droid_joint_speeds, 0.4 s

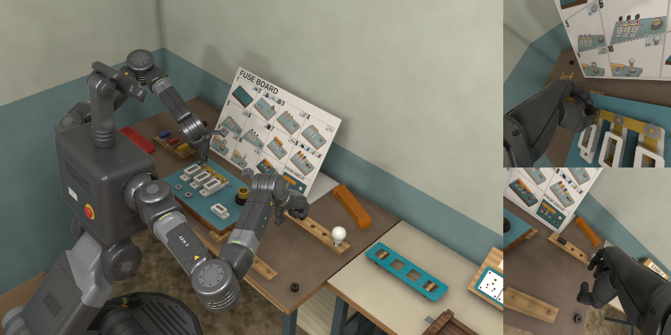R joints 102 104 -80 130 82 -70 28, 359 -417 172, 0 0 -100, 100 0 0, 15, tips 18 25 107, 17 68 108, 6 43 74, -10 40 66, -21 39 60. L joints 114 16 -110 116 76 -99 143, 426 71 92, 0 -1 -100, -71 -70 0, 18, tips 15 -30 125, 23 -63 125, 6 -62 125, -10 -42 56, -22 -42 51. Torso joints 224. Base. Camera -507 -1193 1272, 53 58 -62, 74 -67 1

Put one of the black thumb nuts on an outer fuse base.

[0.00, 0.00, 0.00, 0.00, 0.00, 0.00, 0.00, 0.84, 0.000, 0.000, 0.000, 0.000, 0.000, 0.000, 0.000, 0.000, 0.000, 0.000, 0.000, 0.000, 0.000, 0.000, 0.000, -0.02, -0.01, -0.01, -0.01, -0.02, 0.01, 0.00, 0.97, 0.000, 0.000, 0.000, 0.000, 0.000, 0.000, 0.000, 0.000, 0.000, 0.000, 0.000, 0.000, 0.000, 0.000, 0.000, 0.000, 0.000, 0.000, 0.000]
